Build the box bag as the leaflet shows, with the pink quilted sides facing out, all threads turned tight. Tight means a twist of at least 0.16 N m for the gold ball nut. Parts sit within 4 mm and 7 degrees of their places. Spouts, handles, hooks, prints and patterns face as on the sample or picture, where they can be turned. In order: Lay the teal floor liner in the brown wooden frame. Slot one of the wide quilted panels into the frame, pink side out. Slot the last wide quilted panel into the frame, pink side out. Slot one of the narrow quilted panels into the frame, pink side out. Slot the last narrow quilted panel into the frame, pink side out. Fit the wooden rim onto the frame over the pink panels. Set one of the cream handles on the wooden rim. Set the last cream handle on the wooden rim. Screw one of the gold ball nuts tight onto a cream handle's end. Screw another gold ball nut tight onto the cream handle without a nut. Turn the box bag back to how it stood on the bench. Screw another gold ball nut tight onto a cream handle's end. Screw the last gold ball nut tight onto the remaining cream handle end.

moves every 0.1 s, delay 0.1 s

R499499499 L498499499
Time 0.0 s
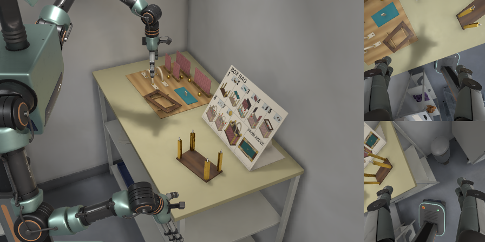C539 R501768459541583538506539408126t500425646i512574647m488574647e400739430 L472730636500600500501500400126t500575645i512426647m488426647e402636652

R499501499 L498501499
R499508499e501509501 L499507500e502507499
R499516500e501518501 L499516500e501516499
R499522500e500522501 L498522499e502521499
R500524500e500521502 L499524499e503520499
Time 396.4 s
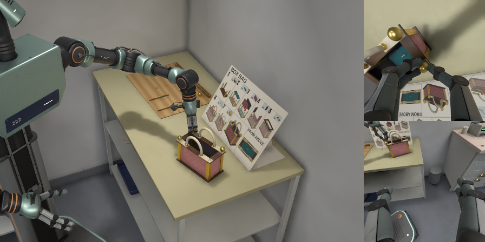C539 R412760460581550530534500406126t500425646i512574647m488574647e286743451 L516780588511599488503511599011t500515644i512487645m488486646e444727640

L499499500507556493500
L499499499506555494500i500506498m500508497
L499498499506556494500t500490496
L499499499506557493500t500491496i500505499m500507497
L499499499506556493500i500504499
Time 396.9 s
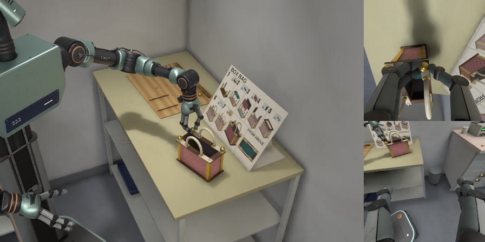C539 R412760460581550530534500406126t500425646i512574647m488574647e286743451 L516779588511599488588496548012t500516645i512488645m488486646e445727639

L499499499506555493500t500495498i500502500m500503499
L499498499506555493500t500499500i500500501m500499500
L499498499505543494500t500501500i500498500m500498500
L499499499502521497500t500502500i500497500m500497500
L499499500499495500500t500503499i500497499m500496500
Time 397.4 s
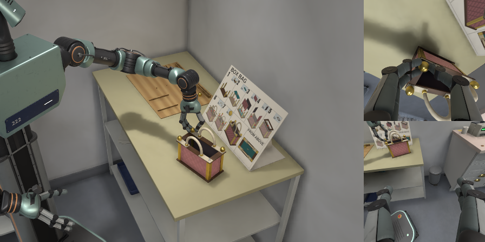C539 R411760460581550530534500406126t500425646i512574647m488574647e286743451 L516779587511599489591485461015t500518645i512486645m488485646e445728639

L499498501496471503500i500498500
L499497501496457505500t500501500i500498500m500498500
L498497501497453507500i500499500
L499497500498453507500
L499497500499453507500i500498500m500499500
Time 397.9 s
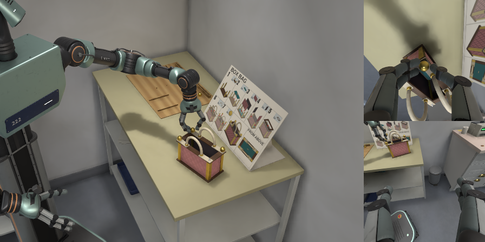C539 R411760460581550530534500406126t500425646i512574647m488574647e286743451 L516778587509599491595494531020t500520645i512484645m488482646e445729637

L499497500499453507500t500501500i500497501m500498500
L499497501500452506500
L499498501500451506500i500498501
L498500500501452505500m500499501
L498501500502452505500
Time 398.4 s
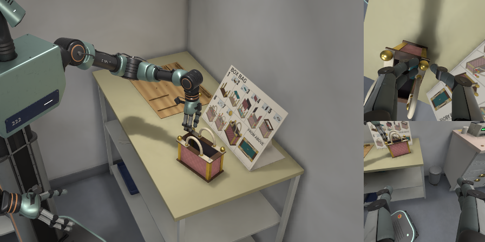C539 R412760460581550530534500406126t500425646i512574647m488574647e286743451 L516778588504600495544502590023t500521645i512481646m488480646e447732632

L499500500502453504500
L499500500502463503500
L499499500501481501500
hold
L498499501
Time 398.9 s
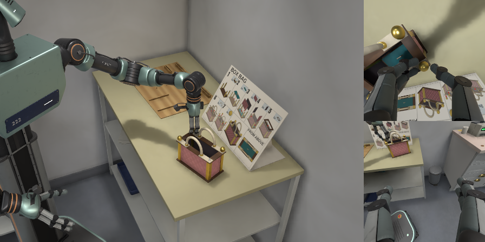C539 R412760459581550530534500406126t500425646i512574647m488574647e286743451 L516779587500600500485500599024t500521645i512481646m488479647e448736627

L498499501500500500500t500496501i500504501m500506500
L499499500
Lt500496500i500505500m500506499
Lt500495500i500506500m500503500
Lt500499500i500506500m500501500
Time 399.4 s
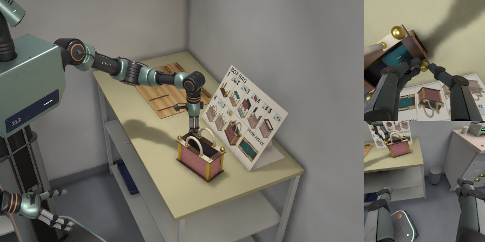C539 R412760459581550530534500406126t500425646i512574647m488574647e286743451 L516779587500600500485500599016t500517646i512485647m488484647e448736627

Li500506500
Lt500493497i500505498m500506498
Lt500480491i500514493m500516494
Lt500476488i500517491m500519492
hold
Lt500476487i500515493m500521490
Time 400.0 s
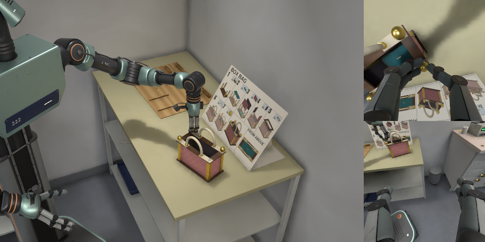C539 R411760460581550530534500406126t500425646i512574647m488574647e286743451 L516778587500600499485501599008t500514645i512491645m488486647e448736627

Lt500476487
L500501501t500474485i500517492m500523489
L499503501t500472484i500518491m500524488
L499506501t500471483i500519491m500526488
L500509500m500526487
L500510500500511500500
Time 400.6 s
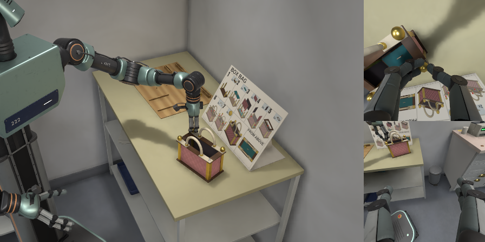C539 R411760459581550530534500406126t500425646i512574647m488574647e286743451 L516779587501600499485501599007t500513644i512492645m488486646e448736627

L500511501500531501500i500520489m500525488
L501510501501546501500
L501510500501552501500
L500510499500551501500
L500510499500553501500
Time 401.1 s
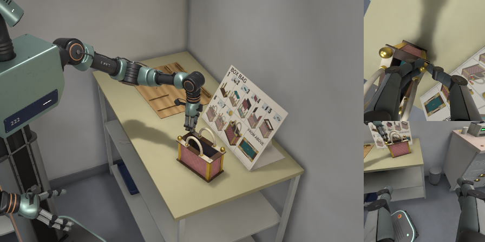C539 R411760459581550530534500406126t500425646i512574647m488574647e286743451 L516779588501600500550500587007t500513644i512492645m488486646e448736626

L500510499500553500500
L500510498500552500500
L499510498500541501500
L499510498500521501500
L498510498
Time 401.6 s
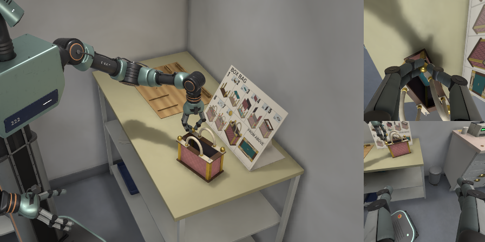C539 R411760460581550530534500406126t500425646i512574647m488574647e286743451 L517779588501600499598499521006t500513644i512492645m488486646e449736626

hold
hold
L498510498500512501500
L498510498500522501500
L498510498500517501500
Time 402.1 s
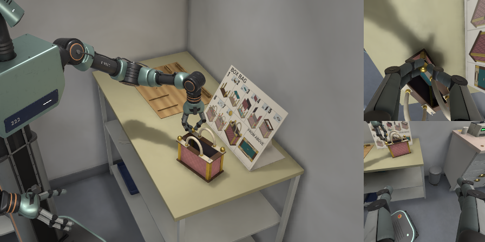C539 R411760460581550530534500406126t500425646i512574647m488574647e286743451 L517779588501600500600499510006t500513644i512492645m488486646e449736626

L498510498500507501500
hold
hold
L497508498t500485493i500510495m500513495
L497506498t500501500i500501500m500501500
Lt500501500i500498500m500499500
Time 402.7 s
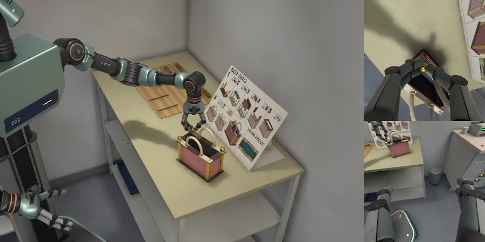C539 R411760460581550530534500406126t500425646i512574647m488574647e286743451 L517779588501600500600499500008t500514644i512492645m488486646e449736626

Lt500502500i500497500m500497500
L498505498t500502500i500496500m500496500
Lt500508500i500488501m500492500
Lt500513501i500481502m500488500
Lt500513501i500479502m500492500
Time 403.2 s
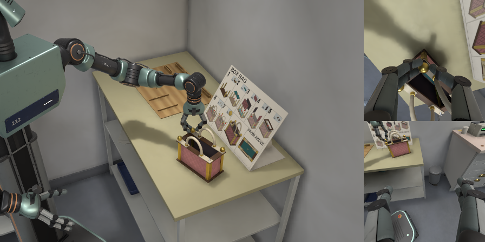C539 R412760460581550530534500406126t500425646i512574647m488574647e286743451 L517780587500600500600500499020t500520644i512486644m488480646e449736626

Lt500505501i500488502
Li500498501
hold
L499499501t500499500i500503500
Li500502500
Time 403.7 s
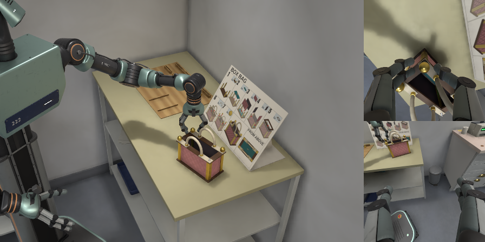C539 R411760460581550530534500406126t500425646i512574647m488574647e286743451 L517780587500600500600500499038t500528645i512473647m488474646e448737625

hold
hold
L499496500
L499492501
L500486501
L500482501
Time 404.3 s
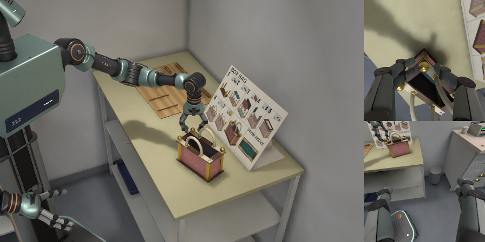C539 R412760459581550530534500406126t500425646i512574647m488574647e286743451 L517779587500600500600500499037t500528645i512474647m488474646e449736626

L500484501
L499490501
L499494500
hold
hold
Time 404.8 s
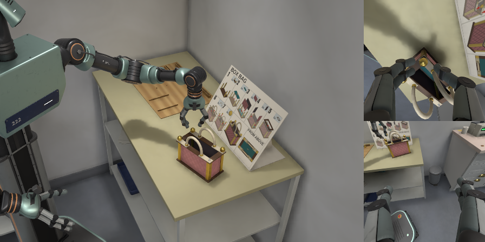C539 R412760460581550530534500406126t500425646i512574647m488574647e286743451 L517773587500600500600500499037t500528645i512474647m488474646e450734627

hold
hold
L497499504500498500500t500497500i500503500m500503500
L494498509501494500500t500496499i500503499m500502500
L491499516501487501500t500487496i500510497m500509498
L489502523501481501500t500498500i500502500m500501500
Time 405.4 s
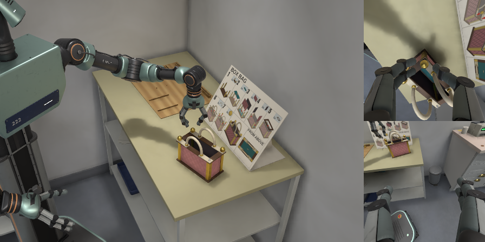C539 R412760459581550530534500406126t500425646i512574647m488574647e286743451 L516772590500600500600500506031t500524645i512476646m488476646e450732629

L492510530501475500500t500490497i500508498m500508498
L495518534501469499500t500505502i500497501m500498501
L498520531501466499500i500497501
L500518526501466499500i500495502
L500514520501472499500m500498501
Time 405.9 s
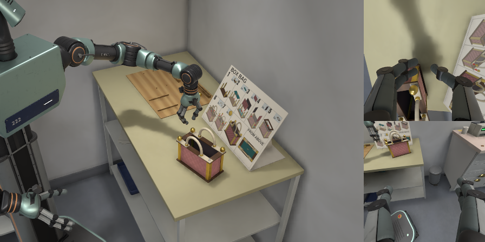C539 R411760460581550530534500406126t500425646i512574647m488574647e286743451 L513780605499600502583499556027t500522645i512479646m488478646e445721643

L500510516501478499500
L499506512500485500500
L499503508500490500500
L499501504
L499500501
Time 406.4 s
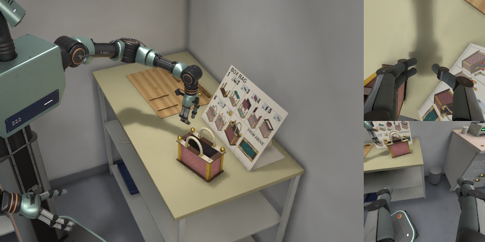C539 R412760460581550530534500406126t500425646i512574647m488574647e286743451 L514785612499600503561498579030t500524645i512477647m488477647e444718646

hold
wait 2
B500501501
B504508509
B510521524
B516535540
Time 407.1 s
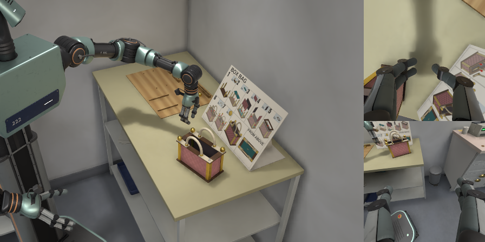C539 R414760461581550531536501407126t500425646i512574647m488574647e292743451 L514784616500600503560498580030t500524645i512477647m488477647e444718651

B520546551
B522550556
B522549554
B518540545
B513528533
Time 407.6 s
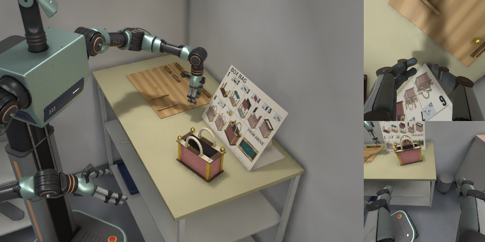C539 R450760489574550544551500414126t500425646i512574647m488574647e327743456 L522786658498600502545499589030t500524645i512477647m488477647e445718677

B505513516
hold
hold
hold
hold
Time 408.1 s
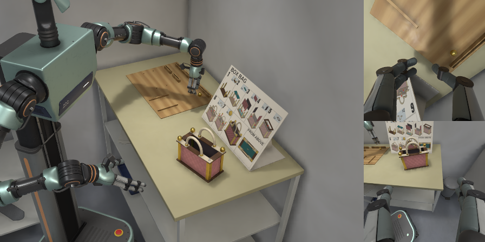C539 R459760498571550549556500417126t500425646i512574647m488574647e339742458 L520785671499600503540498592030t500524645i512477647m488477647e444717688

hold
hold
hold
hold
hold
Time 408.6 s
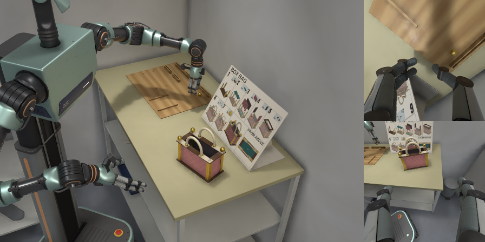C539 R460760499571550549556500417126t500425646i512574647m488574647e340743459 L521785672498600502540499592030t500524645i512477647m488477647e444718687

L500501503500497500500
L502505510500493500500
L505509518499486500500
L507513526499480499500
L509517534499474499500
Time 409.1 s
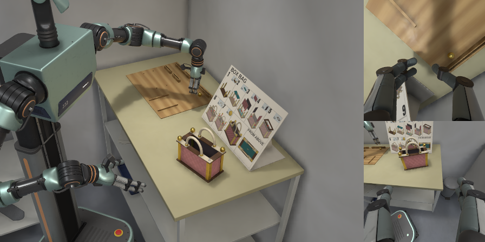C539 R459760498571550549556500417126t500425646i512574647m488574647e340743459 L522787676498600502530499595030t500524645i512477647m488477647e445720686

L510520539500471498500
L509519536500472498500
L507516530500477499500
L505510520500484499500
L503505511501490499500
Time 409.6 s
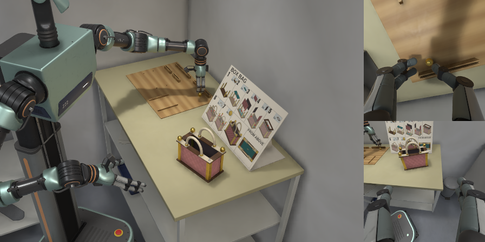C539 R459760498571550549556500417126t500425646i512574647m488574647e340743459 L527798694499600499482501598030t500524645i512477647m488477647e450726679

L500501505
hold
hold
hold
L500504500
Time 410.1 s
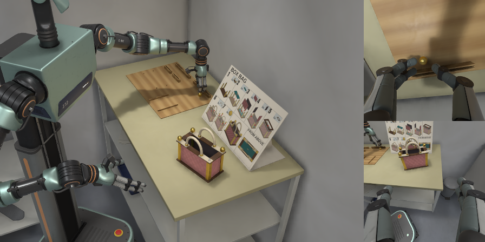C539 R459760498571550549556500417126t500425646i512574647m488574647e340743459 L528799697500600500474500596030t500524645i512477647m488477647e452727678

L500509500
L500513499
L499515499
L499514500
L499511500
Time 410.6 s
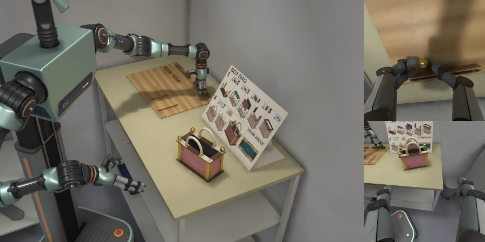C539 R460760498571550549556500417126t500425646i512574647m488574647e340743459 L529806697500600500474500596030t500524645i512477647m488477647e454730674

L499505500
hold
hold
Lt500497500i500504500m500504500
Lt500496500i500505500m500505500
Lt500496500i500505500m500505500
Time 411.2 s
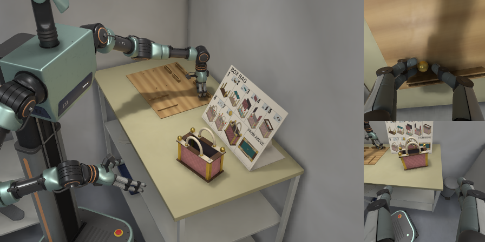C539 R459760498571550549556500417126t500425646i512574647m488574647e340743459 L529808697500600500474500596029t500523645i512478647m488477647e455731673

Lt500496500i500505500m500505500
Lt500496500i500505500m500505500
Lt500496500i500505500m500505500
Lt500496500i500505500m500505500
Lt500501500i500501500m500505500
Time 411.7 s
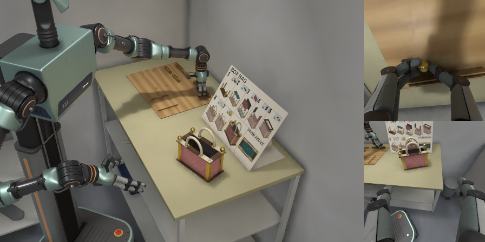C539 R459760498571550549556500417126t500425646i512574647m488574647e340743459 L529808697500600500474500596016t500517645i512484647m488485647e455731673

Lt500499500i500502500m500501500
Lt500495498i500505498m500503498
Lt500490496i500507497m500505497
Lt500488495i500509496m500507496
Lt500489496i500508497m500507498
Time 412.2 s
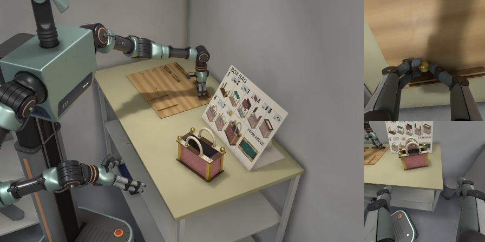C539 R459760498571550549556500417126t500425646i512574647m488574647e340743459 L529808697500600500474500596013t500516645i512486647m488487646e455731673

L499495499m500507498
L499490499
L499484500
L498480500
L498482500
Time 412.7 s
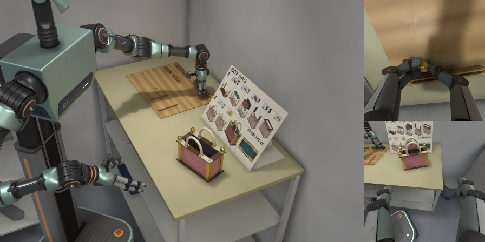C539 R460760498571550549556500417126t500425646i512574647m488574647e340743459 L529805697500600500474500596012t500516645i512486646m488488646e454730675

L499486500
hold
hold
hold
hold
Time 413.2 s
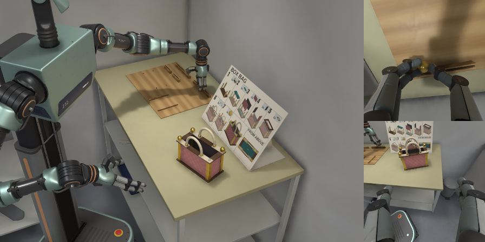C539 R460760498571550549556500417126t500425646i512574647m488574647e340743459 L529800697500600500474500596012t500516645i512486646m488488646e453727677

L496498494500496500500
L492497486500492500500
L487496475500485500500
L483496465499478501500
L479497458498471501500
L478498456499467501500
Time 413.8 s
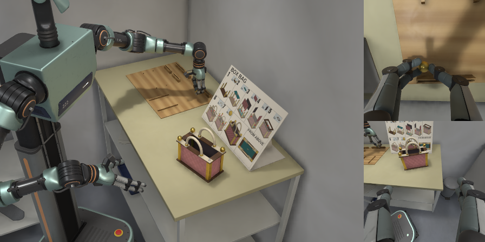C539 R459760498571550549556500417126t500425646i512574647m488574647e340743459 L524799687500600500454500589012t500516645i512486646m488488646e446726682

L479499457499464501500
L481499458498460500500
L484499459498458500500
L488498460498457501500
L492497459498455501500
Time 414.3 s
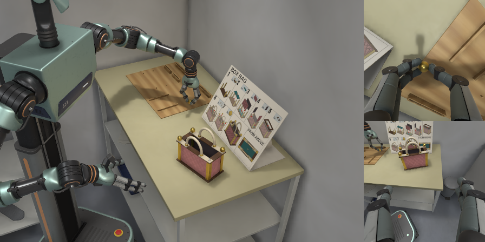C539 R459760498571550549556500417126t500425646i512574647m488574647e340743459 L514799664500600498408501540012t500516645i512486646m488488646e439723687

L498494455498452501500
L505490453497452501500
L512485452496455500500
L518482455496462499500
L523480455496467499500
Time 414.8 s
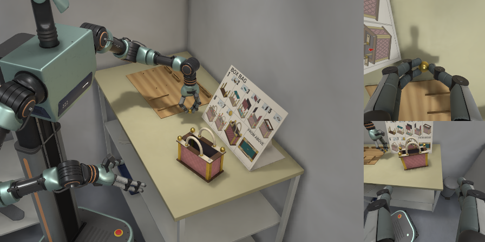C539 R459760498571550549556500417126t500425646i512574647m488574647e340743459 L515795640502600493409499458012t500516645i512486646m488488646e441738676

L525478456497472499500
L527477459497478498500
L528476461497482497500
L528475461497484497500
L528474461498486497500
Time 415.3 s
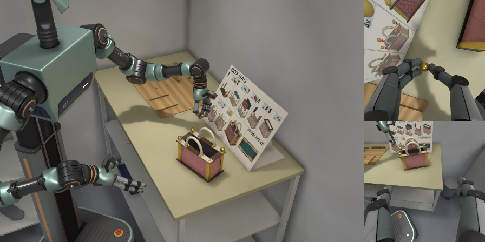C539 R460760498571550549556500417126t500425646i512574647m488574647e340743459 L531782615510599489442497419012t500516645i512486646m488488646e456750645

L528475461498488497500
L528475459498488497500
L525476459499488498500
L524477457499487498500
L520479454500485499500
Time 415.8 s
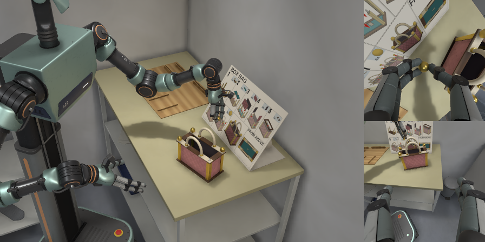C539 R459760498571550549556500417126t500425646i512574647m488574647e340743459 L545771596516598489460496408012t500516645i512486646m488488646e467747624

L515482451500481500500
L507487448501476501500
L498493448501471503500
L487500449500466505500
L478507452500462506500
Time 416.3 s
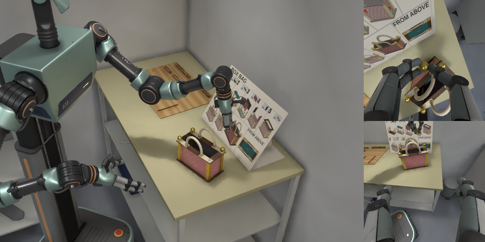C539 R459760498571550549556500417126t500425646i512574647m488574647e340743459 L551763566515599498506497400012t500516645i512486646m488488646e473735592

L472512458499461507500
L470514462498461507500
L473514471497467506500
L478511479497474504500
L484508487498482503500
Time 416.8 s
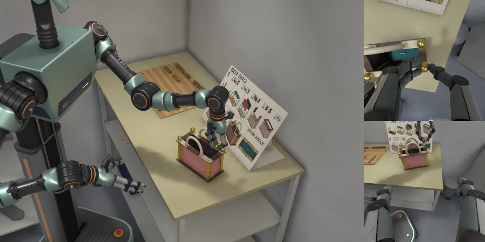C539 R459760498571550549556501417126t500425646i512574647m488574647e340743458 L538769547504600502562499422012t500516645i512486646m488488646e468733581

L491504493498490502500
L495502498499495501500
hold
hold
hold
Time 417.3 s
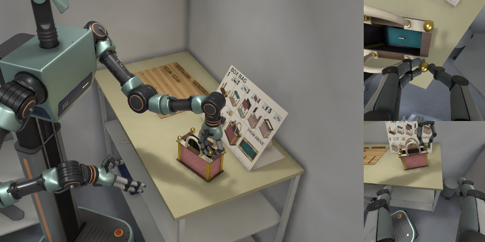C539 R459760498571550549556500417126t500425646i512574647m488574647e340743458 L533772542501600500576499435012t500516645i512486646m488488646e465734579

hold
hold
L500499502
L501499503
L500499502
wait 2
L498503501
L497507500500500501500
